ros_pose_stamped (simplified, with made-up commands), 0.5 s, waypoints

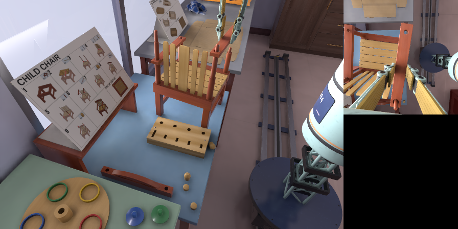R 546 -88 452, 0 0 -100, -99 15 0, 37. Base. Camera 479 778 819, 24 -68 -70, -94 -33 0
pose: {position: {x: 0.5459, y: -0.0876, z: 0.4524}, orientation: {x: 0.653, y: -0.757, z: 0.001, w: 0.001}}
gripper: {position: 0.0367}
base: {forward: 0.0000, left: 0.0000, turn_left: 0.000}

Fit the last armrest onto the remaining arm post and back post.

pose: {position: {x: 0.5454, y: -0.0865, z: 0.4019}, orientation: {x: 0.653, y: -0.757, z: 0.000, w: 0.002}}
gripper: {position: 0.0260}
base: {forward: -0.0001, left: 0.0000, turn_left: 0.000}
